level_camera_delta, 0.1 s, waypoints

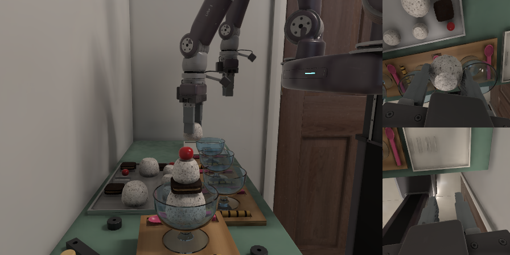R 139 52 1040, 0 100 0, -14 0 99, 30. L 6 137 768, -1 100 0, 34 0 94, 53. Base. Camera 272, 0 18 98, 100 -1 0

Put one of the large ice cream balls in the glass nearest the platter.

R500500500500500500500 L537498541500500500494 B500500500
